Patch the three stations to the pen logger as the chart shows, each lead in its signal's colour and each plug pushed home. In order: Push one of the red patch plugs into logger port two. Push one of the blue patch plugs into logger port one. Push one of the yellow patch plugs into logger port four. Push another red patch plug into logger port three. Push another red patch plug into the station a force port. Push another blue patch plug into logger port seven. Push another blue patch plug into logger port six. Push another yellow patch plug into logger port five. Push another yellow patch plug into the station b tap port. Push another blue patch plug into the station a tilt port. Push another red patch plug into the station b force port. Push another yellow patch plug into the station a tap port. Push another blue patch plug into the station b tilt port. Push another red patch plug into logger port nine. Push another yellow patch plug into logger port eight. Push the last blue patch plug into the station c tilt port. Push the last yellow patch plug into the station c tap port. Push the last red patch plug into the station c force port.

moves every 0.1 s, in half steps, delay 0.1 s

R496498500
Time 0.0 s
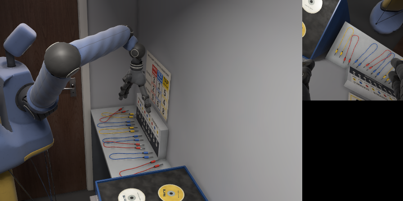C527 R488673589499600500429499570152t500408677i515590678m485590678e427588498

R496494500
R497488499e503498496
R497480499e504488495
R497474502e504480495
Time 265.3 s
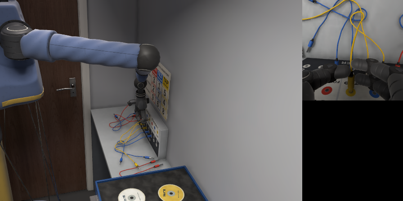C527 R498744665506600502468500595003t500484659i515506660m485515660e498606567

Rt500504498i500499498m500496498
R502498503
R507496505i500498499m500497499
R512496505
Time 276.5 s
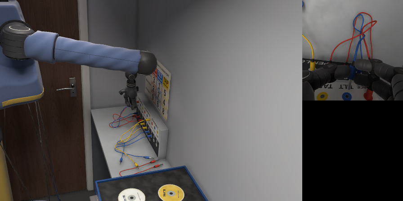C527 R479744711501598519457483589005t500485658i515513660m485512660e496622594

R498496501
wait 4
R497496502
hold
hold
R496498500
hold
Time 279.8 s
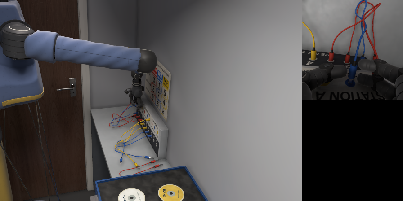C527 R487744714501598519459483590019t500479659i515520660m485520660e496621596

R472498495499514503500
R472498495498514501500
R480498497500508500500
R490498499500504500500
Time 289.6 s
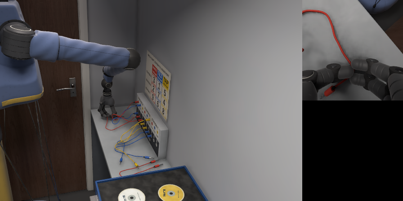C527 R436780731500600500412500548000t500491659i515506660m485505660e477639647

R498502501t500492499i500510500m500511499
Rt500488500i500514500m500515500
Rt500488501i500513501m500514501
Rt500494501i500507501m500507501
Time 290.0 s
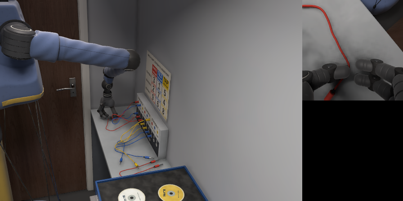C527 R436780731500600500412500548016t500480658i515518659m485518660e476639647

hold
hold
hold
hold
R502474503
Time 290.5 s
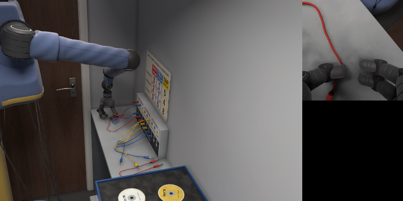C527 R436780731500600500412500548020t500478659i515521660m485521660e476639647

R509452509502502499500
R528442517503512498500
R544442526503522498500
R561458535505534497500e506480499
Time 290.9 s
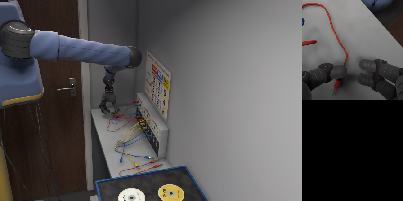C527 R444768736501600503419500559020t500478659i515521660m485521660e479633644

R568480540506540494500
R556492535504532495500
R539496524503518496500
R518496513501508497500
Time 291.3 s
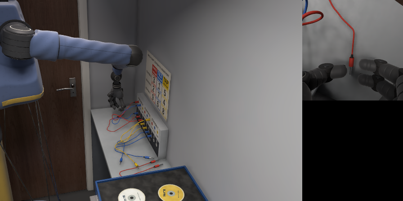C527 R455767742504600504432500573020t500478659i515521660m485521660e479632645

hold
hold
hold
R498518501
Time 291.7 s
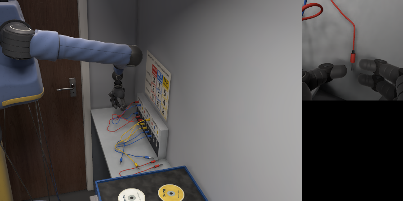C527 R456766743505600504433500574020t500478659i515521660m485521660e479632645

R499540503
R497552502
R498554501
R497548499e486530508
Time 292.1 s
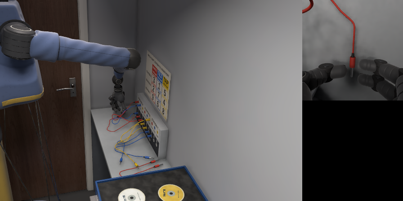C527 R456777743504600504433500574020t500478659i515521660m485521660e476640647

R497532499
R497524499
R497518499
R498508501
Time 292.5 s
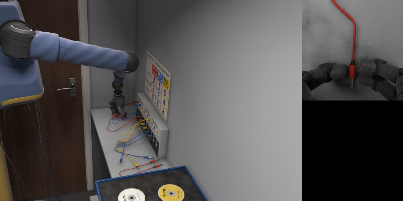C527 R456784743505600504433500574020t500478659i515520659m485521660e475643648

hold
Rt500505500i500497501m500496500
Rt500506500i500496501m500495500
Rm500495500
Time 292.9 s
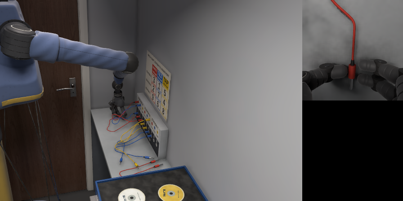C527 R456784743504600504433500574014t500482658i515518659m485518660e475643648

R500496500t500503500i500497501m500495500
R499490498t500498500i500497501m500499500
Ri500500501m500501500
Rt500502498i500499499m500498498
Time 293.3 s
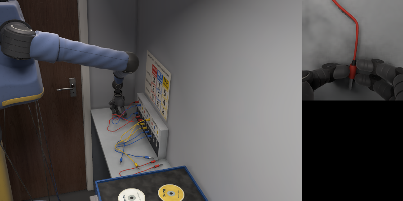C527 R456783743505600504433500574011t500482658i515515660m485516660e475643647

R497496502t500506497i500497498m500495497
Rt500509496i500494497m500492497
R498492501t500499501i500501501m500501501
R499472498t500501500i500499500m500498500
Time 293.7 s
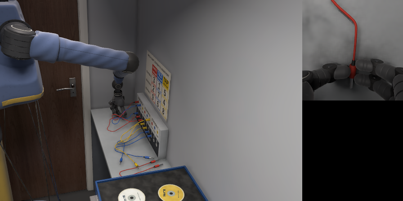C527 R456782743505600504433500574008t500484658i515514659m485514660e475642647

R500448496t500504498i500496498m500496498
R501422493499500503500t500507496i500494497m500494497e520452491
R501406490m500495497e524438486
R503398494t500508496m500494497
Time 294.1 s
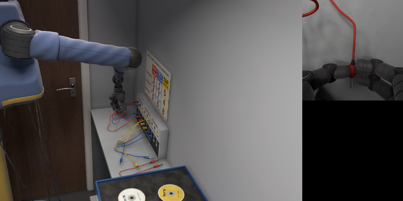C527 R457767741504600505433499574007t500485658i515514659m485514659e480632644

R502398492497500502500
R498398483
R489404472497504502500
R470430446497510502500e523460460
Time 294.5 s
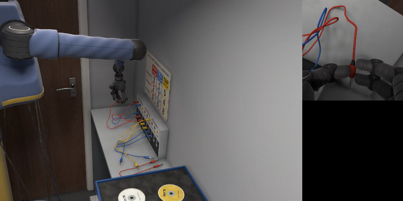C527 R457745737504600504434500575007t500485658i515514659m485514659e485619638

R450460418498514501500e524482448
R444492399500518500500e525504434
R454506393500522500500e523480442
R493500392498524501500e527466428
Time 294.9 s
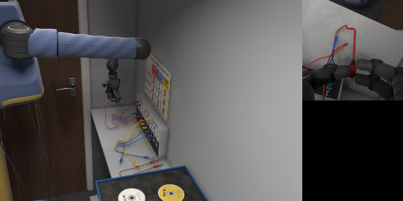C527 R447741713505600504446499584006t500485658i515514659m485514659e491615625

R537482402500522500500e528470407
R573472416498520501500e526474399
R594464434498518501500e520470404
R598470446500516500500e515474412
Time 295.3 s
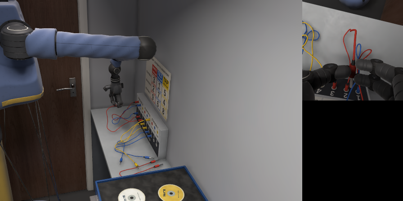C527 R461736698505600503458499591006t500485658i515514659m485514660e496608604

R595484449499514498500
R584508458499510498500
R574532468499506498500
R553542480
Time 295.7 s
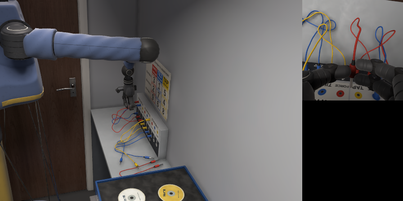C527 R483739688506600503465500594006t500485658i515514660m485514660e498607590

R531536490e499536482
R515520498e499530489
R508504502
R505496504
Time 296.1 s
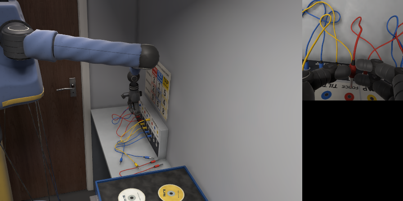C527 R487743687506600503465500594007t500485658i515514660m485514660e498612588

R501498502
hold
hold
hold
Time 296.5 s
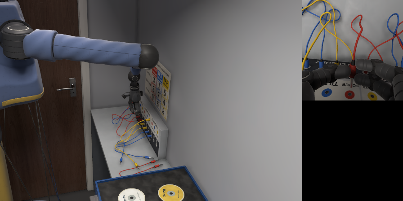C527 R487743687507600503465500594007t500485658i515514660m485514660e498612588

hold
R504496503501502497500
R512494505502504495500
R516494507502504495500
R515496506t500508495i500493498
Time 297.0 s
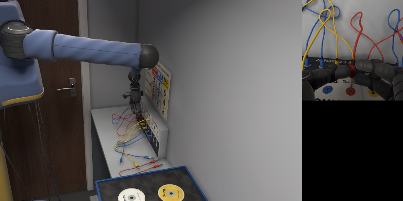C527 R490743688509599503467500595007t500485658i515514660m485514660e498612588

R515498506
R515498506
R516496507
R513496507
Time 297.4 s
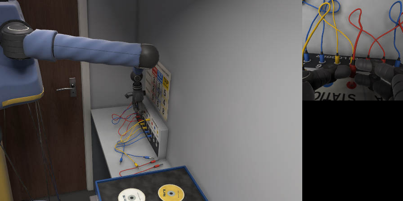C527 R494743689509600503467500595006t500485658i515514661m485514660e498612589

R507496505
R505496504
hold
hold
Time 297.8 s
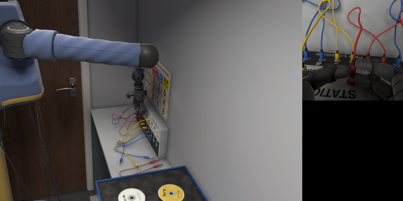C527 R495743690509600503468500595006t500485658i515514661m485514660e498612589

Rt500506496i500495497m500495498
Rt500502499i500498499m500498500
Rt500499500i500501500m500501500
Rt500498500i500502500m500503500
R498498501t500496500i500504500m500504500
Rt500495500i500505500m500505500
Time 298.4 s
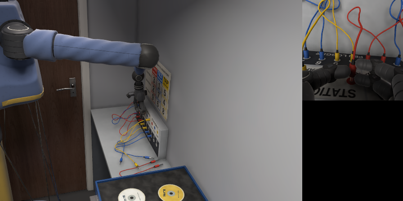C527 R495743690509599504468500595009t500484658i515515661m485516660e498612589

Ri500505500m500503500
Ri500503499
hold
hold
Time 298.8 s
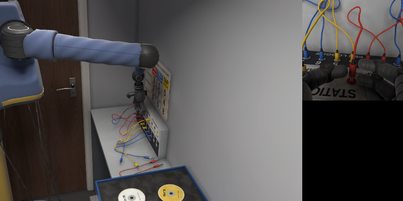C527 R495743690509599504467500595018t500480658i515520660m485519660e498612589

R496498500
R485500497498500501500
R474502494497502504500i500499500
R472502495e500504500
R474502494499502503500e500502500
